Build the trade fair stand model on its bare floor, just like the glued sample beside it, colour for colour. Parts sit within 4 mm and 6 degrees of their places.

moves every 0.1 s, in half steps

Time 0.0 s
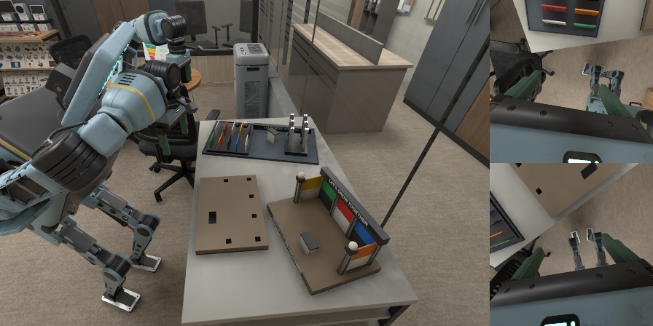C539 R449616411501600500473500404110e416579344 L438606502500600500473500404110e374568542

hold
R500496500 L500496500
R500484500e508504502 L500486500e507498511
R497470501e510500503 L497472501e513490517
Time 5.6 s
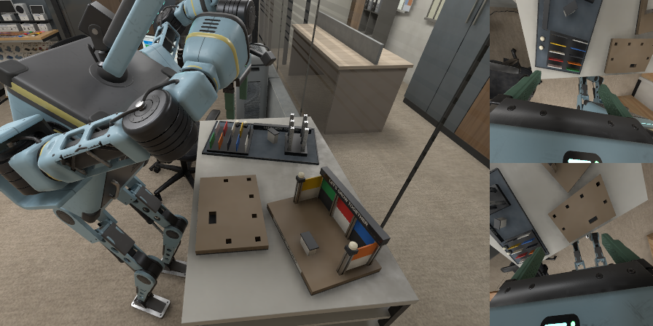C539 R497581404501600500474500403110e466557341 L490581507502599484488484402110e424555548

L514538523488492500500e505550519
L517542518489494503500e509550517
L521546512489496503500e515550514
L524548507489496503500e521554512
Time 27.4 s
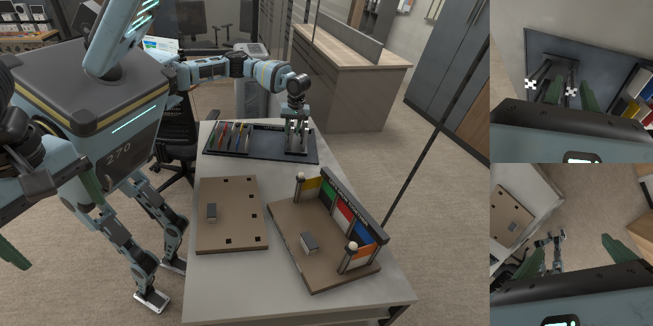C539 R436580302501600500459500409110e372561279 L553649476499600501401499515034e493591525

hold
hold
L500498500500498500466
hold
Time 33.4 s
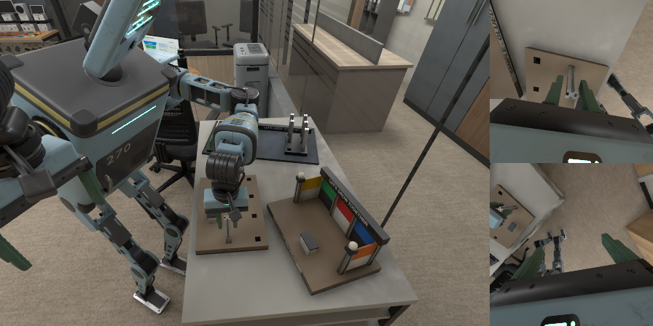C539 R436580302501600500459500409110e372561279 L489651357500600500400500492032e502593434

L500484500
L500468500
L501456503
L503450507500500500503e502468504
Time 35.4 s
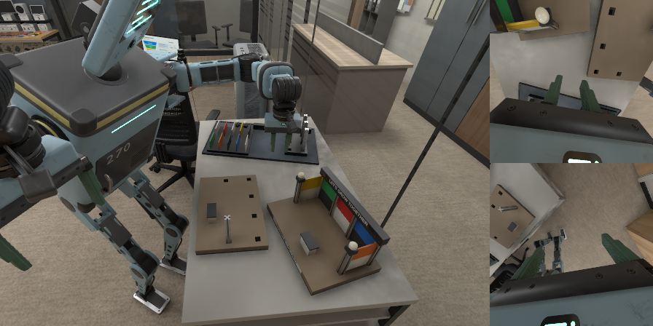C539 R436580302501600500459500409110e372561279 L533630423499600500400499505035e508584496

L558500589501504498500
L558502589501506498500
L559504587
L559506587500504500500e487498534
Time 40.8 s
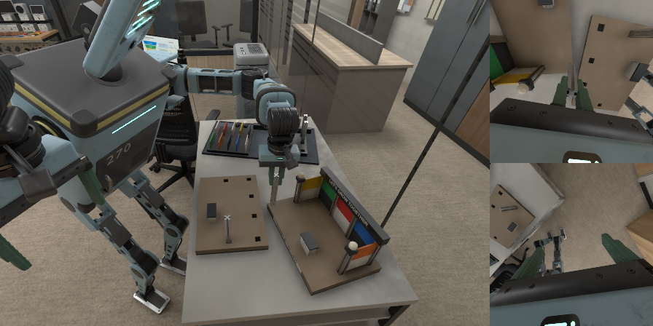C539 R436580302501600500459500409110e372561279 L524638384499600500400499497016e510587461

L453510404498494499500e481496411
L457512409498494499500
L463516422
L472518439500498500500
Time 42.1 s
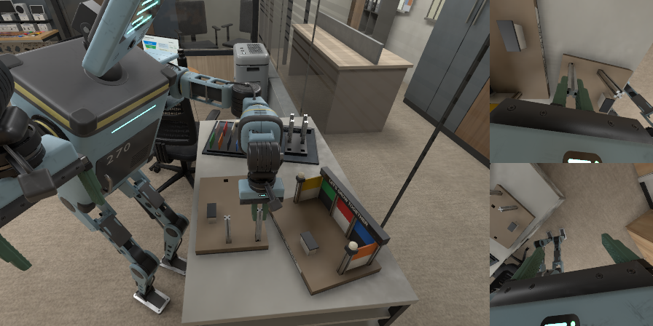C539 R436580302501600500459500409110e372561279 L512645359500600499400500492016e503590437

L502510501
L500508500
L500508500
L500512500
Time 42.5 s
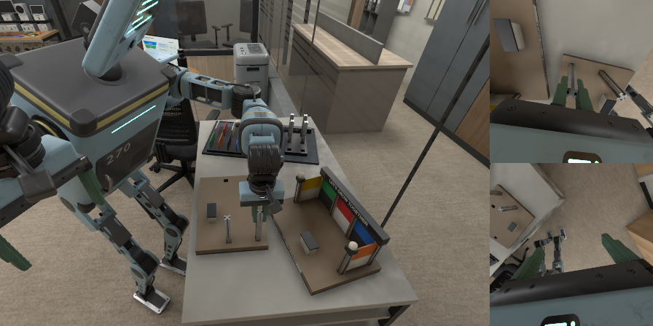C539 R436580302501600500459500409110e372561279 L512647359500600500400500492016e503592437

L500518500
L500518500
L500516500
hold
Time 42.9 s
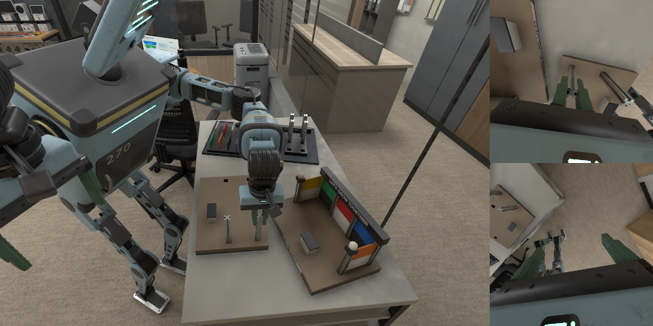C539 R436580302501600500459500409110e372561279 L512650359499600500400499492016e503594436

L500504500
hold
hold
L500506500500500500516
hold
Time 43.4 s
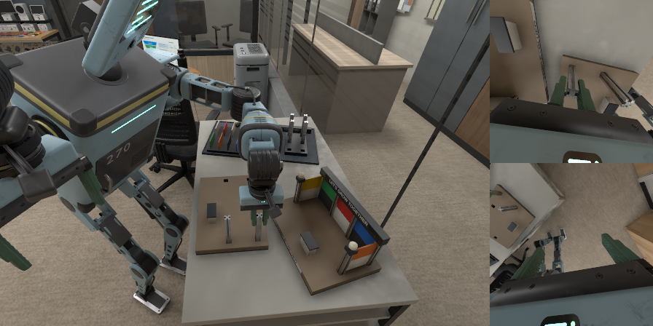C539 R436580302501600500459500409110e372561279 L512651359500600500400500492021e503594436

hold
L500498500
L500490500
L500476500
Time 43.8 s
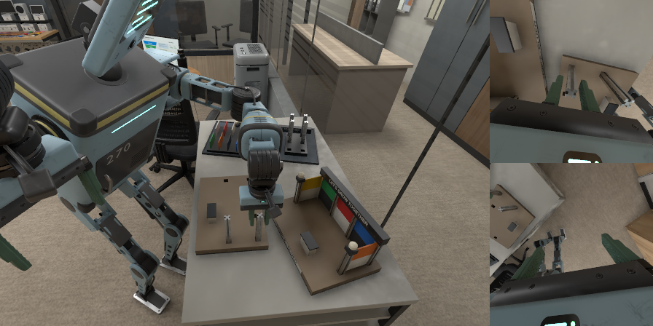C539 R436580302501600500459500409110e372561279 L512650359500600500400500492032e503594436

L500462500e502474501
L499452502e502468504
L503450514500500500503
L512456535500502500500
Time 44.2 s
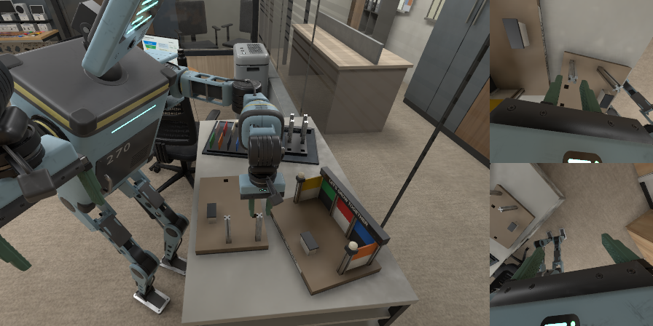C539 R436580302501600500459500409110e372561279 L512641360500600500400500492035e504588438

L519464561
L526472581500504500500
L530476593500506500500e526488588
L532480599502506501500e520488594
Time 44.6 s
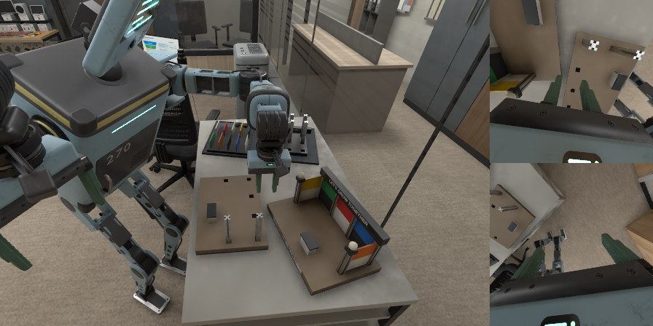C539 R436580302501600500459500409110e372561279 L519634379500600500400500495035e509585454

L531486600502504501500e515494595
L531490600502504501500e509498594
L531492600502506501500e504500591
L532492599e497496590
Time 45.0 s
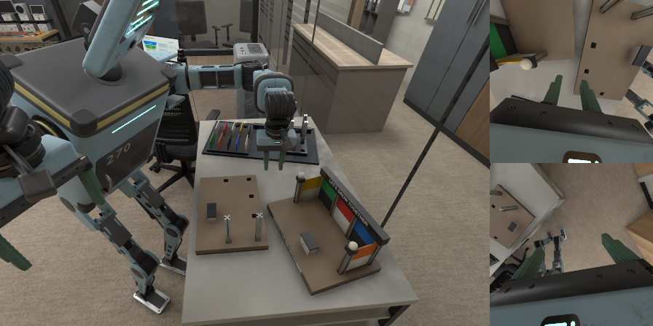C539 R436580302501600500459500409110e372561279 L525632398500600500400500499035e511584474

L533494600500504500500
L533494600500506500500
L532498601502506501500
L531498600502506501500
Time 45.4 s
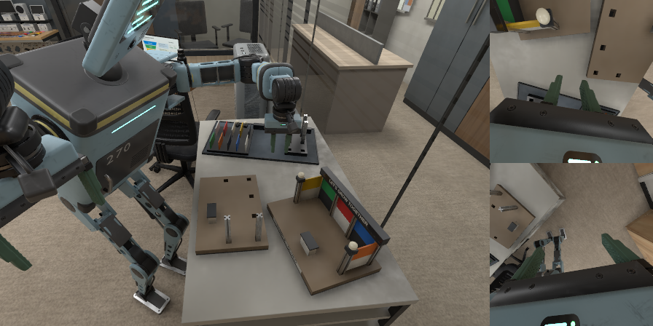C539 R436580302501600500459500409110e372561279 L533630422500600500400500503035e509585493

L532498599
L532500599500504500500e473498572
L532500601500506500500e469496570
L532500601e468500565
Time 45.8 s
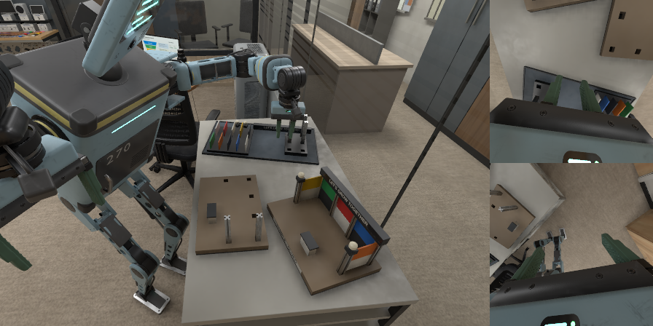C539 R436580302501600500459500409110e372561279 L540630444499600500400499507035e503585509

L533504600500504500500e467502559
L533506600500506500500
L533506600
L533508600503504499500
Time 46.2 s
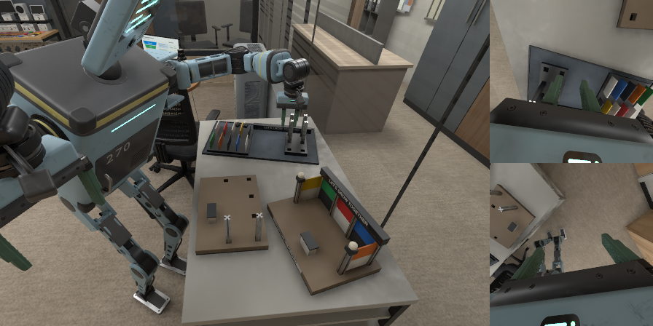C539 R436580302501600500459500409110e372561279 L547631466499600500400499510035e496586521

L533508597503506499500
L530512593
L527514584500504500500
L521516569
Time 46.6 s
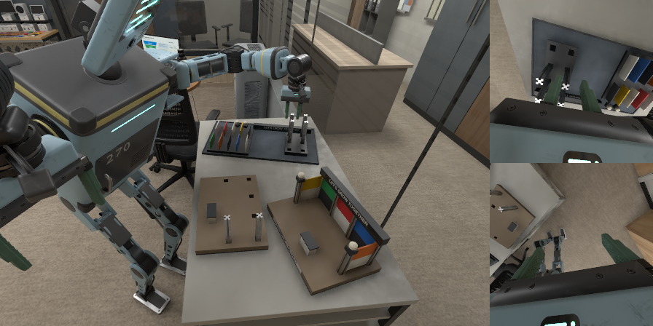C539 R436580302501600500459500409110e372561279 L553634485499600500401499514035e490587528

L517518550501502498500
L512516531501502498500
L505512515
hold
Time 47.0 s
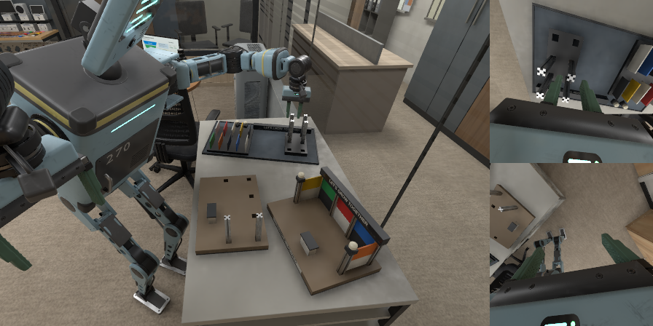C539 R436580302501600500459500409110e372561279 L555637491499600501401499515035e489588530

L500502500
hold
hold
L500516500
L500532500
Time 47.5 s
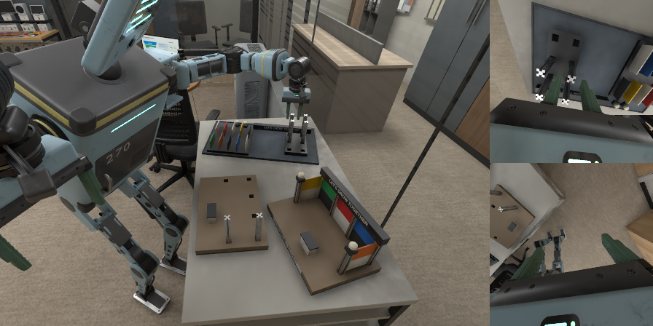C539 R436580302501600500459500409110e372561279 L555640491499600501401499515035e489588530

L500546500
L500552500
L500546500e499502502
L500532500
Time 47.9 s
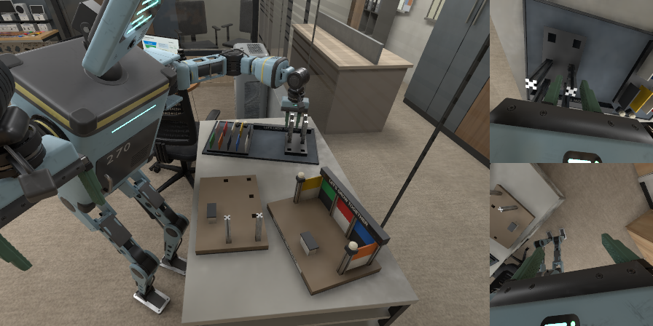C539 R436580302501600500459500409110e372561279 L555650491499600501401499515035e488590530

L500512500
hold
hold
L500500500500500500465
hold
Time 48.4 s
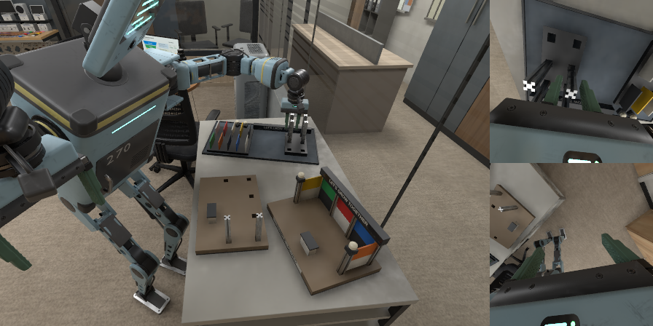C539 R436580302501600500459500409110e372561279 L555650491499600501401499515028e488590530

hold
hold
hold
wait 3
L500486500
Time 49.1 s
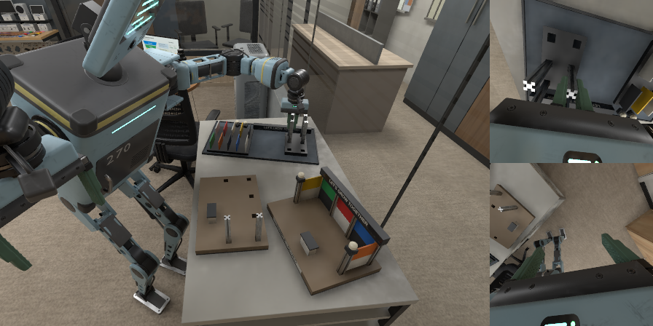C539 R436580302501600500459500409110e372561279 L555650491499600501401499515016e488590530

L501472498
L497464493
L491464483500498500500
L483468462
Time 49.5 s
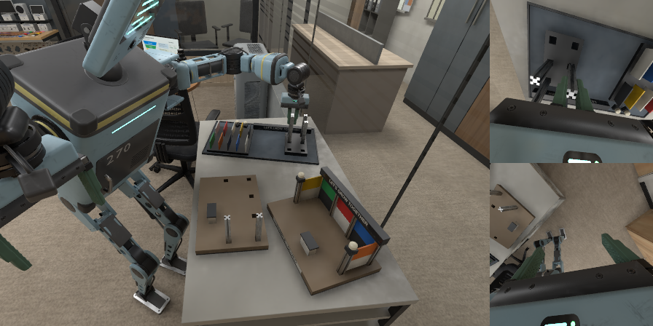C539 R436580302501600500459500409110e372561279 L554643488500600501401500514016e488589530

L476474439500496500500
L469480420500494500500
L463484407499494502500
L460488404499496502500
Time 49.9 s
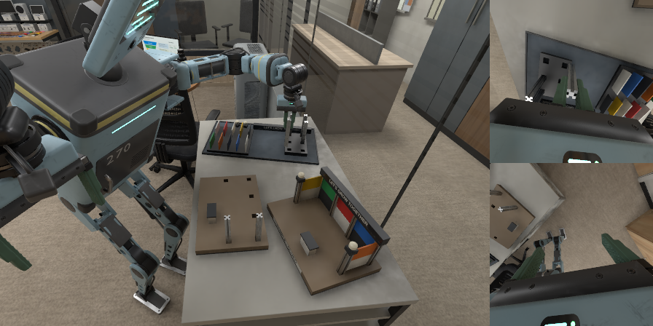C539 R436580302501600500459500409110e372561279 L547639470500600501400500510016e492588526

L460492404499496502500e530494462
L460494404500494500500
L460492404500494500500
L460494404499494502500
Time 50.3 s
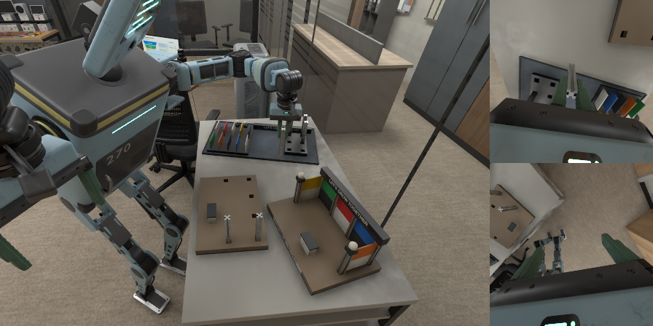C539 R436580302501600500459500409110e372561279 L539637452500600501400500506016e498588518

L460496404499494502500
L462498405500494500500e532496435
L462498405500494500500e529494436
L460500404e528496430
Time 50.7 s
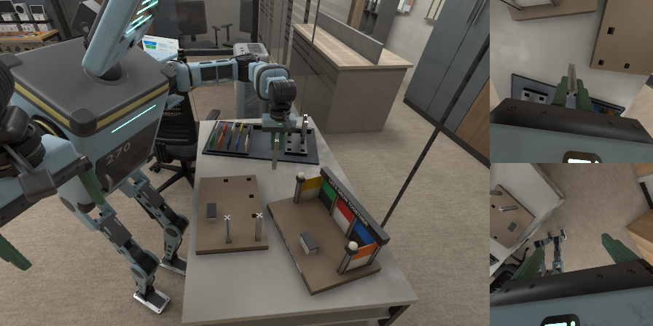C539 R436580302501600500459500409110e372561279 L529637429499600501400499501016e505587504

L460504404500496500500e526500427
L463500403500494500500
L462504405500494500500
L462506405498494499500
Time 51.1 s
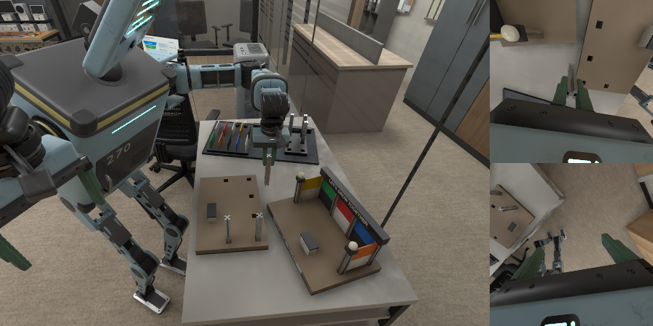C539 R436580302501600500459500409110e372561279 L521637408500600501400500497016e510587486

L460508404498494499500
L463510407500494500500e503500413
L466512414500496500500e499500420
L471514429498496499500e496504432
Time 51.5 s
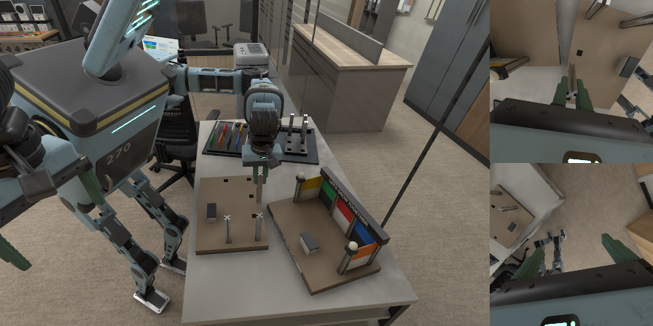C539 R436580302501600500459500409110e372561279 L513640388500600501400500493016e511588468

L476518443e495508450
L485516463500498500500
L494516480500498500500
L498510492
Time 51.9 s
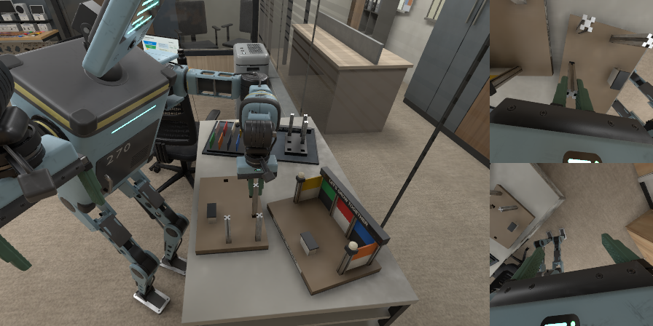C539 R436580302501600500459500409110e372561279 L510643381500600501400500492016e510590459

hold
hold
hold
L500506500
L501510498
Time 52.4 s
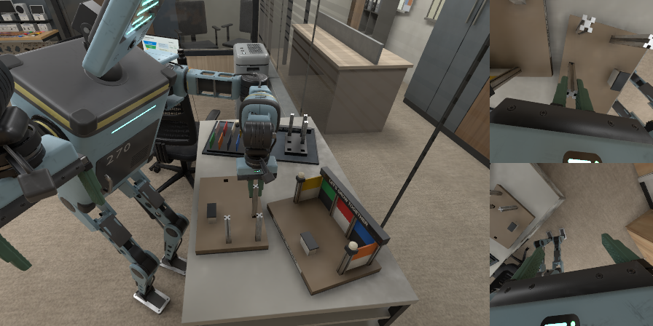C539 R436580302501600500459500409110e372561279 L510644381500600500400500492016e510590459

L501512498
L500508500
L500508500
L500508500
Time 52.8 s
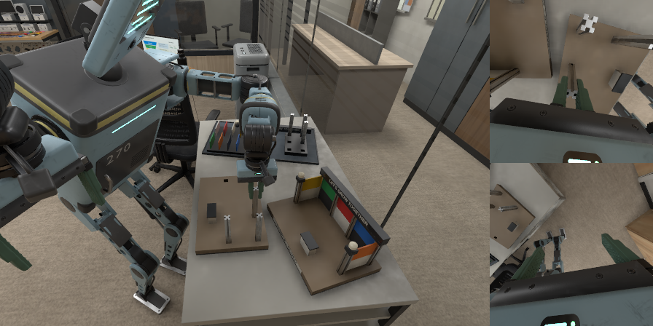C539 R436580302501600500459500409110e372561279 L510646381500600500400500492016e510592459

L500514500
L500518500
L500518500
L500516500
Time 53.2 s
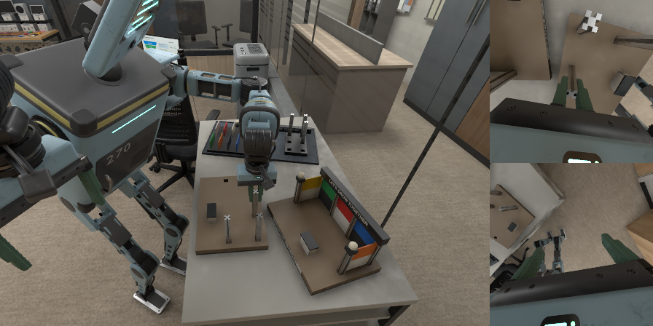C539 R436580302501600500459500409110e372561279 L510650381500600500400500492016e510593459

hold
hold
hold
L500504500501500503516
hold
